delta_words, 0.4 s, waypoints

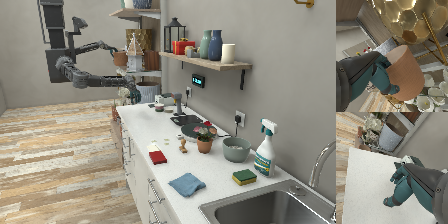R -272 550 1827, 0 100 -1, 31 0 95, 56, tips 15 11 125, 21 82 125, 4 82 125, -12 83 121. L -633 268 2863, 27 91 33, -57 43 -70, 52, tips 15 -13 124, 21 -81 125, 4 -81 126, -13 -81 121. Base. Camera 1571, 0 33 94, 100 0 0

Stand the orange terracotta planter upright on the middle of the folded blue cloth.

R right 0 tipaway 0 close 1i500500500m500501500r500500500 L down 10 tipaway 0 open 1t500500500i500499500m500500500r500501500 B500500500
